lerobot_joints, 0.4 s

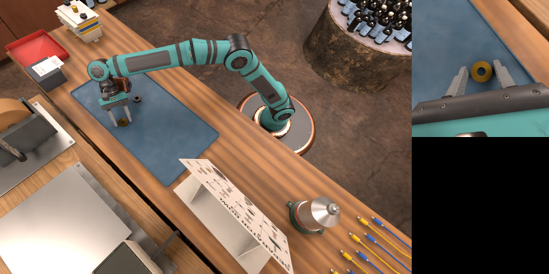R joints 22 36 64 39 93 71, 942 -214 22, 7 64 -76, 99 -11 0, 52. Base. Camera 961 377 874, -31 -35 -88, -84 53 8
{"j1.pos": 22.5, "j2.pos": 35.8, "j3.pos": 63.8, "j4.pos": 38.5, "j5.pos": 92.6, "j6.pos": 71.5, "grip.pos": 48, "forward.pos": 0.0, "left.pos": 0.0, "turn_left.pos": 0.0}

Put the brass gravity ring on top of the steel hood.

{"j1.pos": 22.4, "j2.pos": 35.8, "j3.pos": 63.8, "j4.pos": 38.6, "j5.pos": 92.6, "j6.pos": 71.5, "grip.pos": 11, "forward.pos": 0.0, "left.pos": -0.1, "turn_left.pos": 0.0}
